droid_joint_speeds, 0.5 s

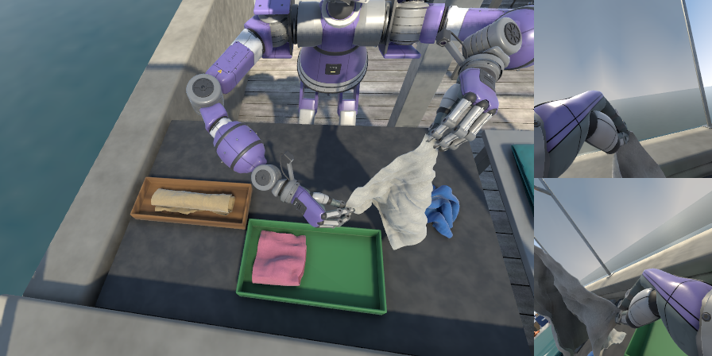R joints 110 36 -103 85 25 16 128, 590 49 990, -20 93 -31, 96 25 14, 0, tips 15 42 125, 21 51 126, 4 50 125, -12 47 122. L joints 141 72 -88 125 53 -39 81, 551 161 1231, 55 -53 -65, -79 -6 -61, 0, tips 14 -46 122, 19 -54 125, 5 -55 124, -13 -50 122. Torso joints 398. Base. Camera 908 -39 1647, -51 -16 -85, -14 98 -11

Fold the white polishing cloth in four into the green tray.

[0.00, 0.00, 0.00, 0.00, 0.00, 0.00, 0.00, 1.00, 0.000, 0.000, 0.000, 0.000, 0.000, 0.000, 0.000, 0.000, 0.000, 0.000, 0.000, 0.000, 0.00, 0.00, 0.00, 0.00, 0.00, 0.00, 0.00, 1.00, 0.000, 0.000, 0.000, 0.000, 0.000, 0.000, 0.000, 0.000, 0.000, 0.000, 0.000, 0.000, 0.000, 0.000, 0.000, 0.000]
